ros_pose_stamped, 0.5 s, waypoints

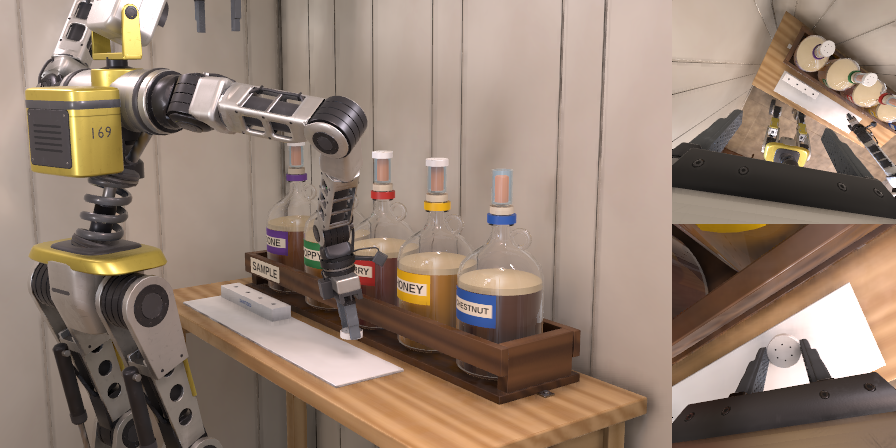R 274 -400 58, 14 -10 -98, -57 -82 0, 44. L 427 122 671, 0 0 -100, 0 -100 0, 110. Base. Camera -1051 -1481 589, 75 63 -18, 64 -77 -1
right_pose: {position: {x: 0.2741, y: -0.4005, z: 0.0582}, orientation: {x: 0.951, y: -0.298, z: 0.083, w: 0.027}}
right_gripper: {position: 0.0436}
left_pose: {position: {x: 0.4273, y: 0.1225, z: 0.6706}, orientation: {x: -1.000, y: 0.000, z: 0.002, w: 0.002}}
left_gripper: {position: 0.1100}
base: {forward: 0.0000, left: 0.0000, turn_left: 0.000}

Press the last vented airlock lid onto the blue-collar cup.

right_pose: {position: {x: 0.3106, y: -0.3998, z: 0.2517}, orientation: {x: 0.938, y: -0.336, z: 0.080, w: 0.030}}
right_gripper: {position: 0.0339}
left_pose: {position: {x: 0.4273, y: 0.1226, z: 0.6707}, orientation: {x: -1.000, y: 0.000, z: 0.002, w: 0.002}}
base: {forward: -0.0002, left: 0.0000, turn_left: 0.000}
